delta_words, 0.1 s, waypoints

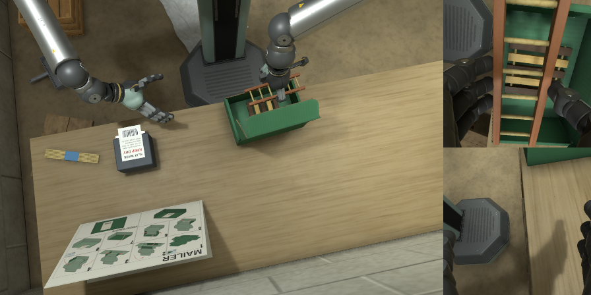R -193 1034 376, 75 65 15, 19 0 -98, 126, tips 0 -75 145, 23 74 147, 0 74 147, -23 74 147. L 175 1007 402, 9 100 1, 30 -2 -95, 53, tips 0 40 145, 23 -30 147, 0 -30 146, -23 -31 146. Base. Camera 2009, 0 98 20, 100 0 0

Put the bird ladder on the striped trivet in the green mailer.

R right 0 tipaway 0 close 1t500501500i500499501m500500500r500500500 L left 28 down 5 near 8 cw 2 tipleft 5 close 15t500481496i500510498m500510498r500510498 B500500501
